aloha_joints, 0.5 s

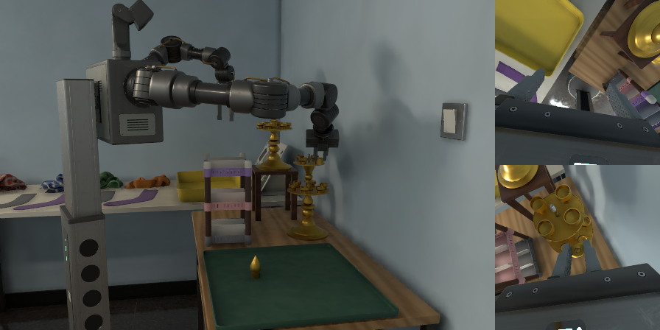R joints 79 55 -75 76 -61 15 58, 652 -373 323, 37 52 -77, 81 -58 0, 22. L joints 124 22 -125 84 -72 33 148, 587 243 438, 0 0 -100, 0 -100 0, 110. Torso joints 845. Base. Camera -354 -1553 545, 50 85 -16, 86 -51 0
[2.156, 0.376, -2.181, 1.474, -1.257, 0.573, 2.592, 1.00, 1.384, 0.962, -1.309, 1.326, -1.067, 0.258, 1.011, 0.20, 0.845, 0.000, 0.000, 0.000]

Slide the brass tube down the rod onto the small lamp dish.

[2.159, 0.374, -2.180, 1.475, -1.259, 0.575, 2.593, 1.00, 1.515, 0.787, -1.370, 1.256, -1.131, 0.321, 1.004, 0.00, 0.844, 0.000, 0.000, 0.000]
